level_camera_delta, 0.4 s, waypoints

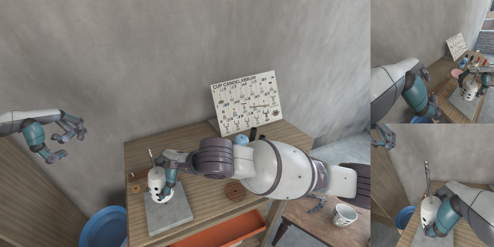R -131 476 330, -54 82 -19, -32 1 95, 68, tips 20 14 153, 34 100 155, 10 104 154. L -348 307 343, 42 91 -9, -20 0 -98, 29, tips 24 -24 134, 24 -92 135, 9 -54 93. Camera 652, -6 59 80, 100 10 0

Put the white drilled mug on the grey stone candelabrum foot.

R501563500500500500485t503524497i499488499m500489498 L500499500500500500501t500500501i500500500m500500500
